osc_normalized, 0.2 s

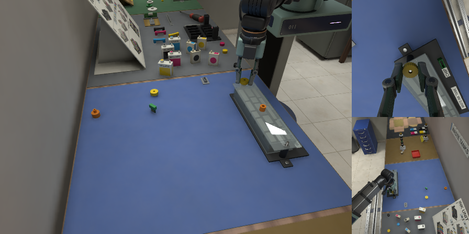R 496 -422 63, 0 0 -100, 47 88 0, 26. Base. Camera 1093 -734 480, -74 11 -66, 17 98 -2

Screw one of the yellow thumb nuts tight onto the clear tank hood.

[0.000, 0.003, -0.001, 0.000, 0.000, 0.306, 0.25, 0.000, 0.000, 0.000]
